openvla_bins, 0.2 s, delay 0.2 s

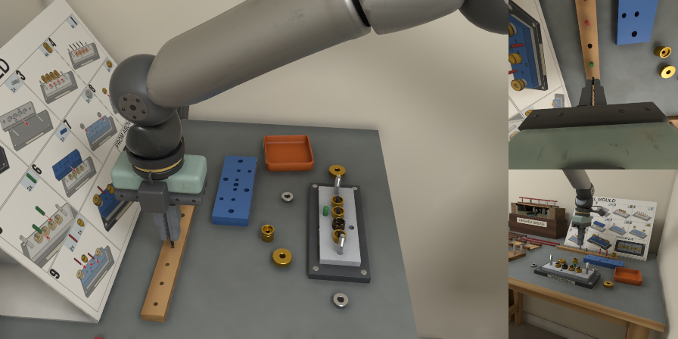R -118 85 648, 0 77 64, 100 6 -7, 4. Base. Camera 532, 0 -77 -64

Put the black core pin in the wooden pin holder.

128 131 131 128 128 128 1 128 128 128
